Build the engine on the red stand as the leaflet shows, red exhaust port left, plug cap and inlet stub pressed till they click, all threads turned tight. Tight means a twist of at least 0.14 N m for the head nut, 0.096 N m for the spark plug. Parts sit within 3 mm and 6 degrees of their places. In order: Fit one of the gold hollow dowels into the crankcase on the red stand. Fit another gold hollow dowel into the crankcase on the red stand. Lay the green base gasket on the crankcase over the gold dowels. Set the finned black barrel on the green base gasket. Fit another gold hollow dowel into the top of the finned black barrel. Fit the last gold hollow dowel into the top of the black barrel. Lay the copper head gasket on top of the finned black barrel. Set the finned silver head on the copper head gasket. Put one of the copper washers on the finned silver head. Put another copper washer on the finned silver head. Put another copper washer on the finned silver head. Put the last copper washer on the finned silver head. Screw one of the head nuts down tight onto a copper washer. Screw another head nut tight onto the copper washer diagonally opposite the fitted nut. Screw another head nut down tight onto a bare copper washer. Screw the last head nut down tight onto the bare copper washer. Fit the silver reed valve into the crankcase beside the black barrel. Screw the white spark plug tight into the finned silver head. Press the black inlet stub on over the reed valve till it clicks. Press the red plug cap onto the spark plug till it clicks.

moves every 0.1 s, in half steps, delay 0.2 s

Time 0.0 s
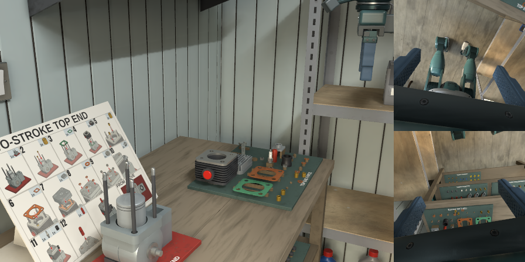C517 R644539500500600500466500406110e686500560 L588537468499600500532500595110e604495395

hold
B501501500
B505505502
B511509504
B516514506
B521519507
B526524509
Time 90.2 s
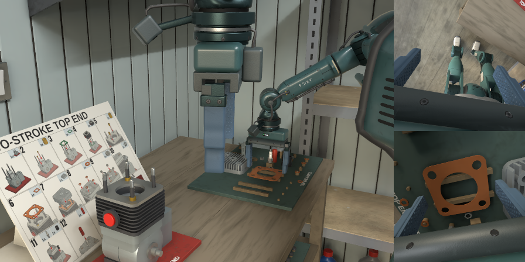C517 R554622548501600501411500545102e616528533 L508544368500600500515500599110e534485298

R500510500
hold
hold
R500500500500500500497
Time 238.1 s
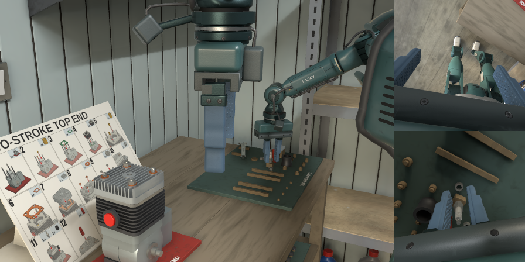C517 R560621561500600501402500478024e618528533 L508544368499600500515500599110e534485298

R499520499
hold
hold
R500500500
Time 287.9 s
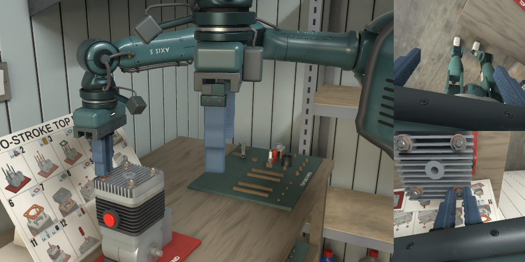C517 R456577435498600501471500404012e524519468 L508544369499600500515500599110e534486298

hold
R500500500500548500500
R500502500500596500500
R500502500499616499500
R500502500499616499500
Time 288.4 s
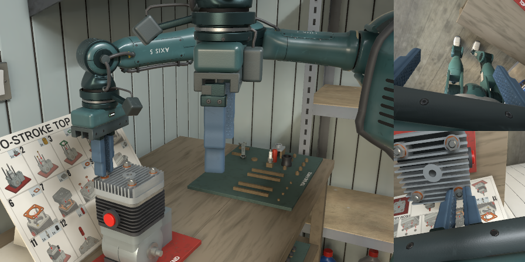C517 R456577435498600501450500414012e524519468 L508544368500600500515500599110e534486298

R500502500500618500500
R500502500500618500500
R500502500500618500500
R500502500500618500500
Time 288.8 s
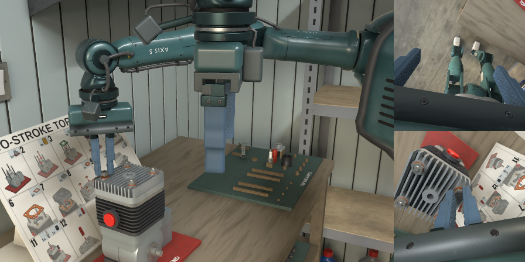C517 R456577435499600502402499482012e524519467 L508544368500600500515500599110e534486298

R500502500500618500500
R500502500500618500500
R500502500500618500500
R500502500500618500500
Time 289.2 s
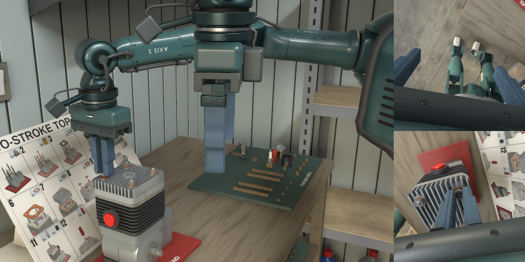C517 R456577435500600502416499554012e524518467 L508544368500600500515500599110e534486298

R500502500500618500500e502488496
R500502500500618500500
R500502500500618500500
R500502500500616500500
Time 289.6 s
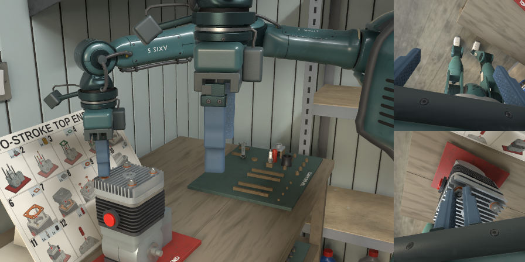C517 R456577435501600502497499600012e524517466 L508544368500600500515500599110e534486298

R500502500500616500500
R500502500500618500500
R500502500500618500500
R500502500500618500500
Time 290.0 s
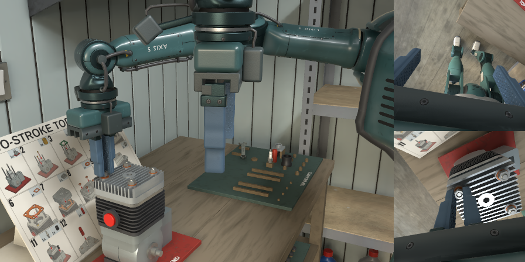C517 R456577435500600501573499568012e524516466 L508544368500600500515500599110e534486298

R500502500500618500500
R500502500500618500500
R500502500499618499500
R500502500500612500500
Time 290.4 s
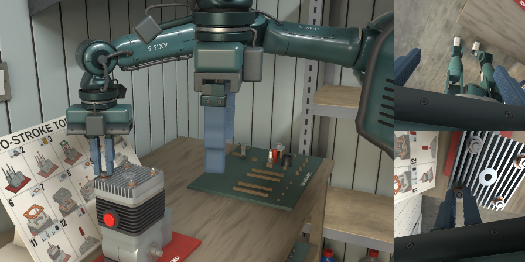C517 R456577434500600500600500499012e524515466 L508544368500600500515500599110e534486298

R500502500500578500500
R500502500500540500510
R500502500500514500509
hold
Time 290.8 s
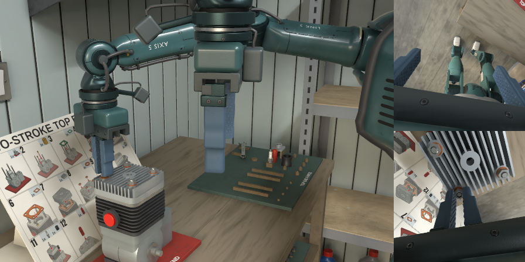C517 R456577434499600500571501429012e524513466 L508544368500600500515500599110e534486298

hold
hold
hold
hold
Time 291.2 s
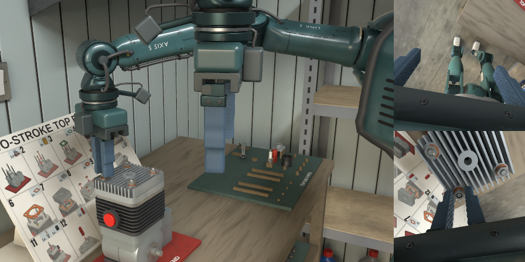C517 R456577434499600500568501427018e524513466 L508544368500600500515500599110e534486298

hold
R500500500500452500500
R500500500500402500500
R500500500500380500500
R500500500500378500500
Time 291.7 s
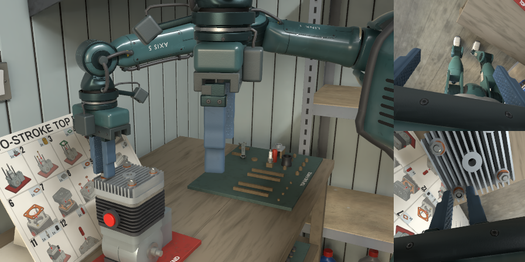C517 R456577434499600500577501436021e524514466 L508544368500600500515500599110e534486298

R500500500500378500500
R501500501500378500500
R500500500500378500500
R500500500500376500500
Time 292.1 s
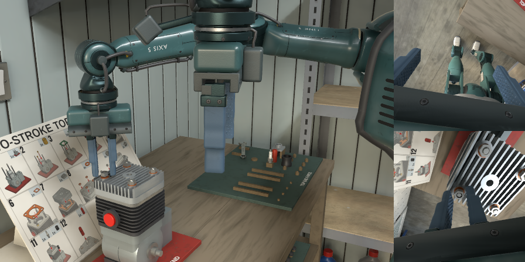C517 R456577434500600500595499530021e524516466 L508544368500600500515500599110e534486298

R500500500500376500500
R500500500500378500500
R500500500499378501500
R500500500499378501500
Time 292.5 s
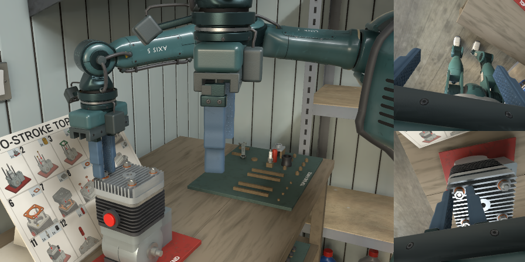C517 R456577435501600501536499593021e524517466 L508544368500600500515500599110e534486298

R499500501501378501500
R499500499501378501500
R499500499500378500500e501494499
R500500500500378500500
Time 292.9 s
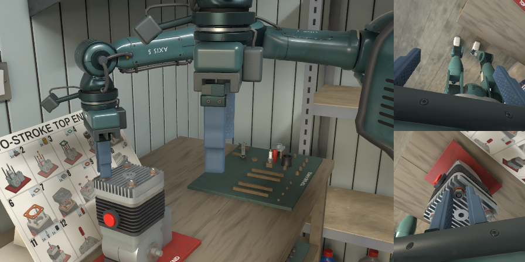C517 R456577435500600502450498587021e524518467 L508544368500600500515500599110e534486298

R500498500500378500500
R500500500500378500500
R500500500500378500500
R500500500500378500500
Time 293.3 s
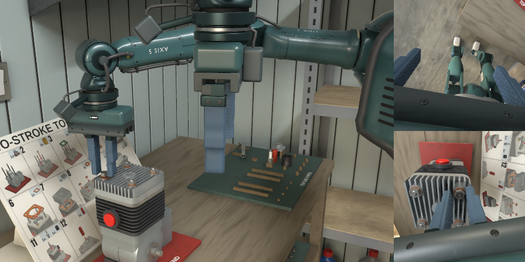C517 R456577435499600502401499516021e524518467 L508544368500600500515500599110e534486298

R500500500501378501500
R500500500501380501500
R500500500500392500500
R500500500500410500479
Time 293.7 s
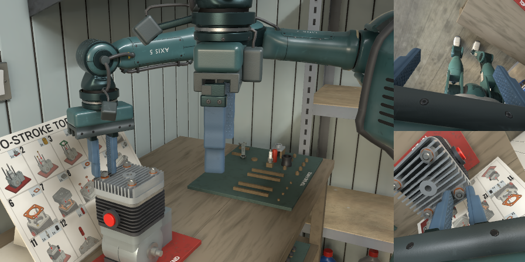C517 R456577435499600501419500441021e524519468 L508544368500600500515500599110e534486298

R500500500500446500500
hold
hold
hold
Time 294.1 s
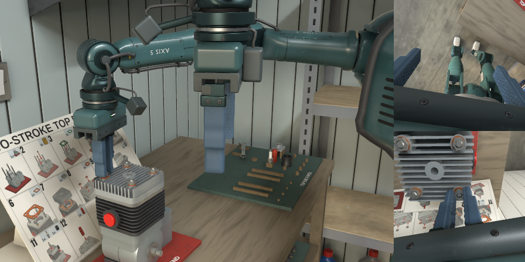C517 R456577435498600501471500404013e524519469 L508544368500600500515500599110e534486298

hold
R500500500500548500500
R500500500500596500500
R500500500500616500500
R500500500499616499500
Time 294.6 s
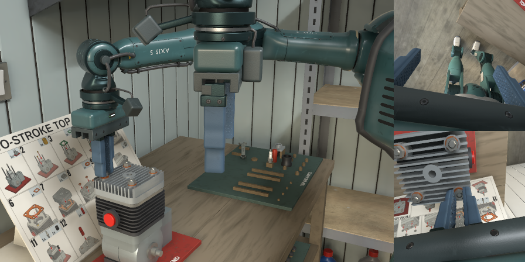C517 R456577435498600501449500414012e524519468 L508544368500600500515500599110e534486298

R500500500499616499500
R500500500500618500500
R500500500500618500500
R500500500500618500500
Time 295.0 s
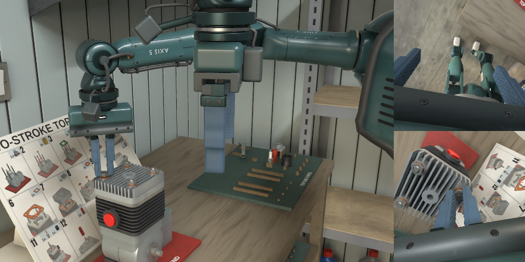C517 R456577435499600501404500471012e524519468 L508544368500600500515500599110e534486298

R500502500500618500500
R500502500500618500500e502490496
R500502500500618500500
R500502500500616500500
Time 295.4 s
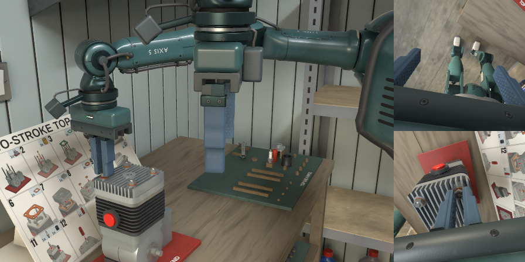C517 R456577435500600502422499563012e524519467 L508544368500600500515500599110e534486298

R500502500500616500500
R500502500500618500500
R500502500500618500500
R500502500500618500500
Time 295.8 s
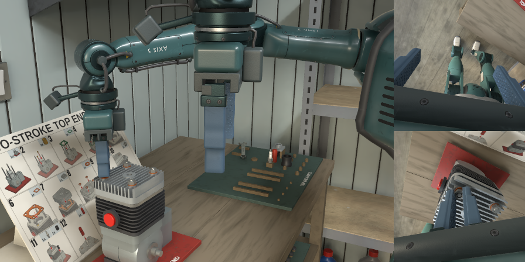C517 R456577435500600502485499599012e524517466 L508544368500600500515500599110e534485298

R500502500500618500500
R500502500500618500500
R500502500500618500500
R500502500500618500500
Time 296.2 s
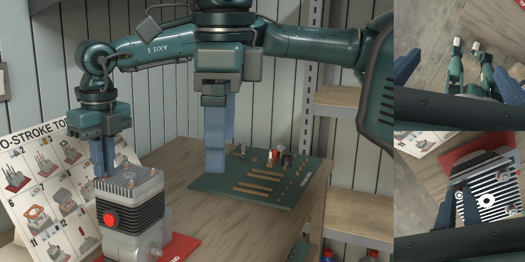C517 R456577435500600501573499568012e524516466 L508544368500600500515500599110e534485298

R500502500500618500500
R500502500499616499500
R500502500499616499500
R500502500500612500500
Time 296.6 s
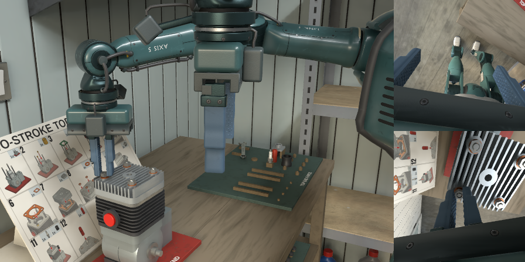C517 R456577435500600500599500489012e524515466 L508544368500600500515500599110e534485298

R500502500500578500500
R500502500500540500510
R500502500500516500509
hold
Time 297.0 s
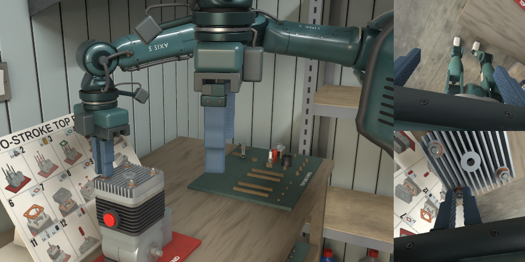C517 R456577435499600500573501432012e524514466 L508544368500600500515500599110e534485298

hold
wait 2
R500500500500450500500e501496499
R500500500500400500500
R500498500500378500500
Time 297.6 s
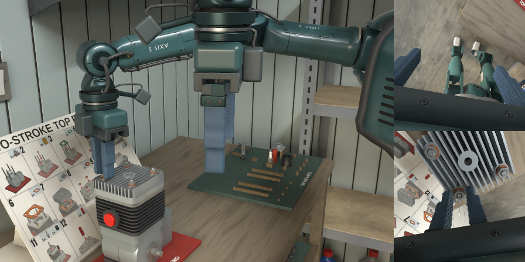C517 R456578435499600500568501427021e524514466 L508544368500600500515500599110e534485298

R501500499500378500500
R500500500500378500500
R500500500500378500500
R500500500500378500500
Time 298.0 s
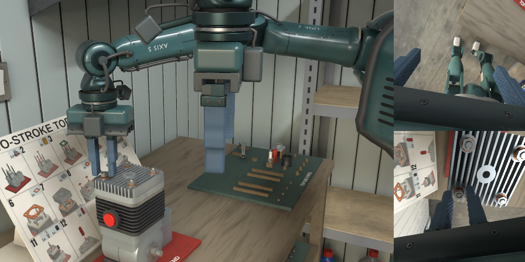C517 R456578434500600500600500498021e524515466 L508544368500600500515500599110e534485298

R500500500500378500500
R500500500499378501500
R500500500500378503500
R499500501501378501500
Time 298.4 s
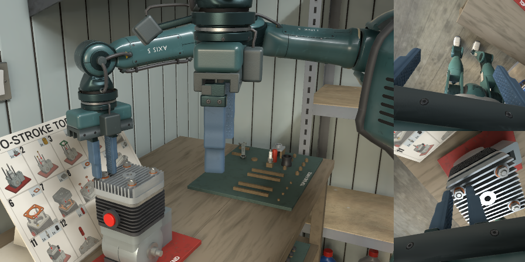C517 R456578435501600501565499576021e524517466 L508544368500600500515500599110e534485298

R500500500500378500500
R500500500500378500500
R499500501501378501500
R500500500501376501500
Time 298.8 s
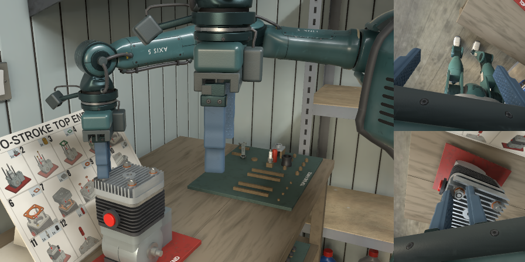C517 R456578435500600501481499598021e524518466 L508544368500600500515500599110e534485298

R500500497500376500500
R499500499500378500500
R500500500500378500500
R500500500500378500500
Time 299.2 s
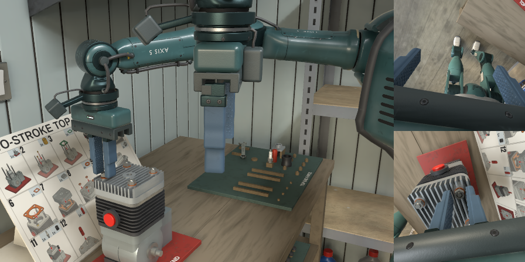C517 R456578435499600502411499546021e524519467 L508544368500600500515500599110e534485298

R500500500500378500500
R500500500501378501500
R500500500501380501500e500498503
R499500501500392500500
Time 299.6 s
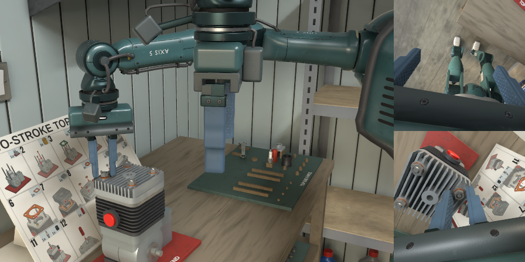C517 R456578434499600501408500460021e524520468 L508544368500600500515500599110e534485298

R499498501500412500479
R500500500500448500500
R500500500500480500500
hold
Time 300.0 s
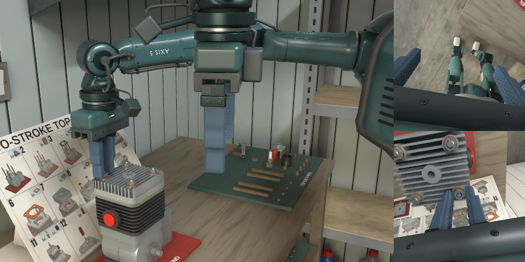C517 R456578435499600500463500407016e524520468 L508544368500600500515500599110e534486298

hold
hold
R500500500500548500500
R500500500500596500500
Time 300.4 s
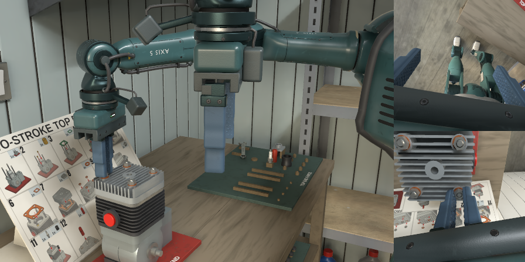C517 R456578435499600500471500404012e524520468 L508544368500600500515500599110e534486298

R500500500500616500500
R500502500500618500500
R500502500500618500500
R500502500499618499500
